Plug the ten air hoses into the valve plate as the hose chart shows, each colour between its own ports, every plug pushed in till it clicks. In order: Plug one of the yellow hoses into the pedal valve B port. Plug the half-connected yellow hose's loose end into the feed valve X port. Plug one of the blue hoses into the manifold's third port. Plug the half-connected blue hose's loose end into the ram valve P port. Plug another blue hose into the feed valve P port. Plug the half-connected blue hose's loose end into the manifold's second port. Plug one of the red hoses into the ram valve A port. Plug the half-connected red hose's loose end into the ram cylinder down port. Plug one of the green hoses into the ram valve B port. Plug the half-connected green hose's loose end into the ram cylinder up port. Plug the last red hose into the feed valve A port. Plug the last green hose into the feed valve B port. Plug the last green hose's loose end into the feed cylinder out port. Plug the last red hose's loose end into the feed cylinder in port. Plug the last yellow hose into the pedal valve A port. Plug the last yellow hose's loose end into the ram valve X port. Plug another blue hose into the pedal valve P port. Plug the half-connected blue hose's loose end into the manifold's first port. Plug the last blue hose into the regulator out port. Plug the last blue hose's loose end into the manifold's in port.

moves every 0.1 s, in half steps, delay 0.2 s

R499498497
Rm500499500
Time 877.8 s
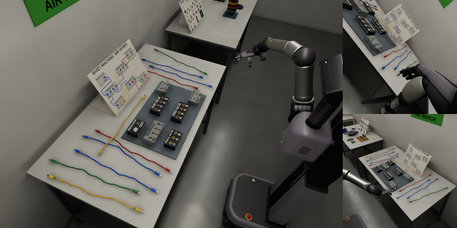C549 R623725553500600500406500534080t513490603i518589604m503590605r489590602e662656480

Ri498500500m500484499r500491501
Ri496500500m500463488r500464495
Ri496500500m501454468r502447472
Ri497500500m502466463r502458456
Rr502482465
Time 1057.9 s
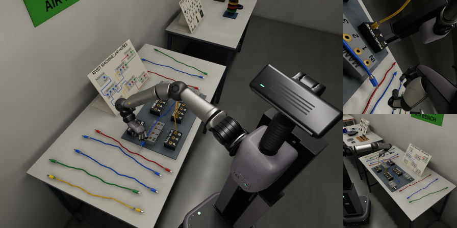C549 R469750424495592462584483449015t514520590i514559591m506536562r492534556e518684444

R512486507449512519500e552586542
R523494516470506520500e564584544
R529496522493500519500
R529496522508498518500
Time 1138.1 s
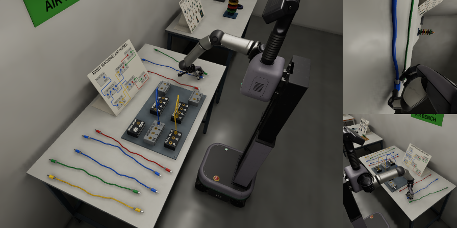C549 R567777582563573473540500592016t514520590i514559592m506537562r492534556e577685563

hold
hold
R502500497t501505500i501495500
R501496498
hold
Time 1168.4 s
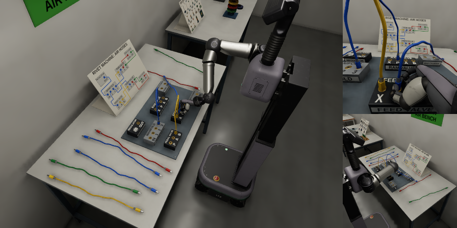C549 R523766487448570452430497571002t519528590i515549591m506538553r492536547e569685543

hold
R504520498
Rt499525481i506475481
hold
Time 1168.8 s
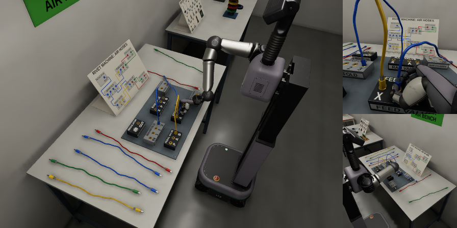C549 R523766487453570446422496563003t520528590i516549591m506538553r492536547e569684546

hold
R502510497499500497500t499514492i503486492
R502502497500500500500t499500500i500499500
R502498497t500498500i500501500
R503498499t500497500i500503500
R510494510t500496500i500504500
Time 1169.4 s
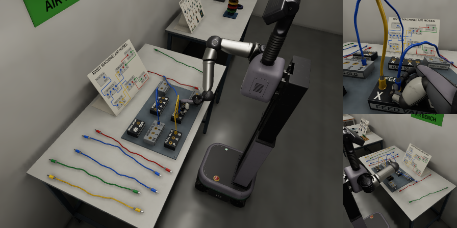C549 R523766487453571447422496563004t521527590i515549591m506538553r492536547e570683546

R522492522501500503500t498493500i499508500m500499502r500500502
R534490525507500511500t496494500i499507500m500499505r500499505
R541488517516500521500t495497500m500498506r500498506
R541486505520500525500t496499500m500499506r500499505
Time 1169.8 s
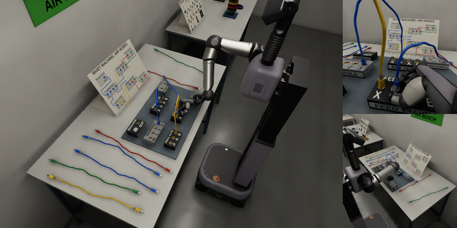C549 R525765489453570447422495563012t520521590i515555591m506537554r492536548e570682548

R536488498520500525500r500499504
R524492495513500517500m499501503
Rt499500500
Rm500500501
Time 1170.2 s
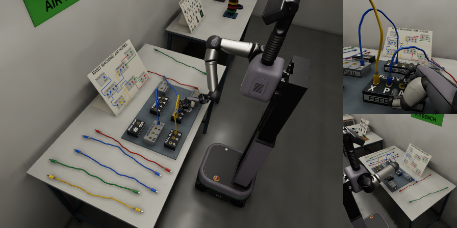C549 R532763490443568454424477561015t515520590i514558591m505536561r492534555e569684544

hold
hold
R500478496503498499500
R500454493
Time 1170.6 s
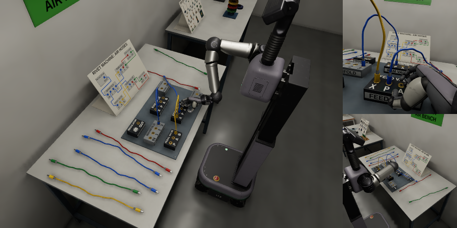C549 R532763490442568455424476561015t514520590i514558591m505536562r492533555e569684543

R497422489504496498500
R497398485505494496500
R497378482505490496500
R498366480506490494500
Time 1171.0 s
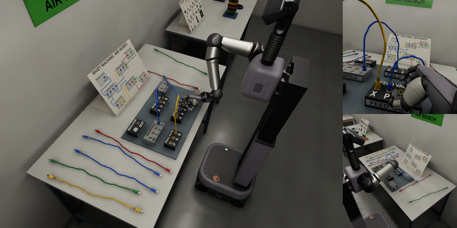C549 R532753489444570455423476559015t514520590i514558591m505536562r492533555e570675545

R498360480506490494500
R496360479506490494500
R496366479506490494500
R497376482505490496500
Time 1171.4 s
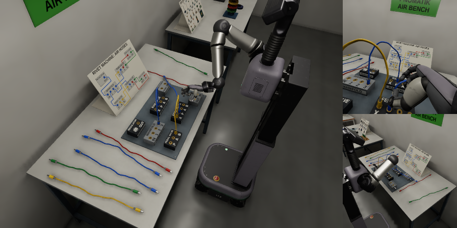C549 R531727486449573455419476553015t514520590i514558591m505536562r492533555e579656549

R498392483503492495500
R498410487502492497500
R499440490
hold
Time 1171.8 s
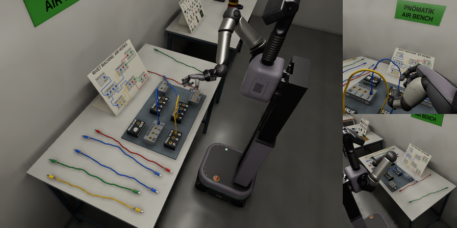C549 R531710483453576454416478549015t514520590i514558591m505536562r492533555e589643552

hold
hold
hold
hold
hold
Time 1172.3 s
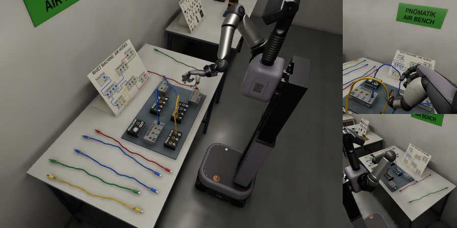C549 R531708483454576453415478548015t514520590i514558591m505536562r492533555e591641552

B501504500
B503512500
B506521500
B508530500
B510538500
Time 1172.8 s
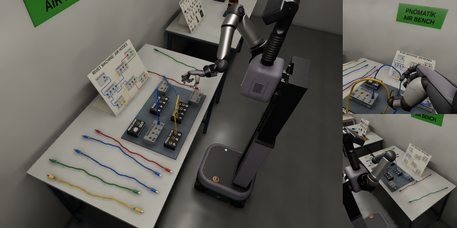C549 R529707480454575453415478548015t514520590i514558591m505536562r492533555e588641549

B512546500
B514552501
B515558501
B517563500
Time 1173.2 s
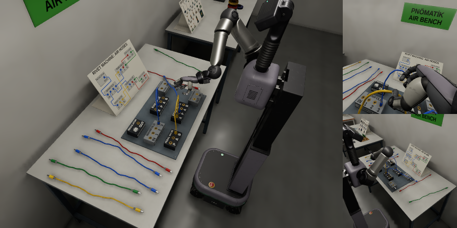C549 R515708463454575453415478548015t514520590i514558591m505536562r492533555e576641534

B518567500
B518569500
B518571501
B519571500
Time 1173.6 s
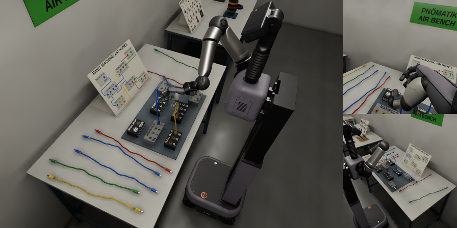C549 R499708443454576453415478548015t514520590i514558591m505536562r492533555e559641512

B519570500
B518568500
B517566501
B516562501
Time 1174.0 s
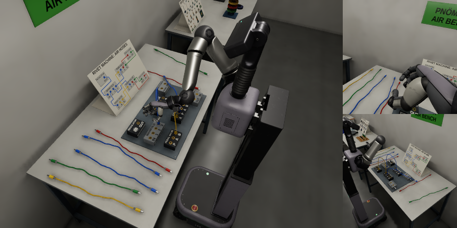C549 R478708416454576453415478548015t514520590i514558591m505536562r492533555e540641489

B515556500
B513550500
B512543500
B510536500
